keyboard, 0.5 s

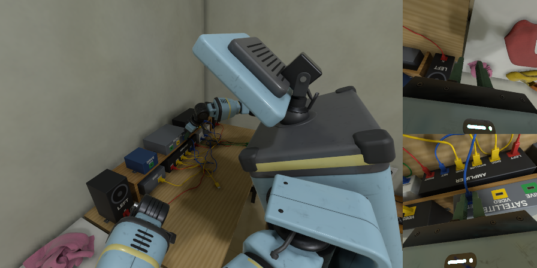R -95 546 957, -44 87 23, -46 0 -89, 13. L -220 565 350, -44 86 24, -47 0 -88, 28. Base. Camera 706, -1 48 88, 100 1 0

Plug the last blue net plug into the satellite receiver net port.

R> a1 x13
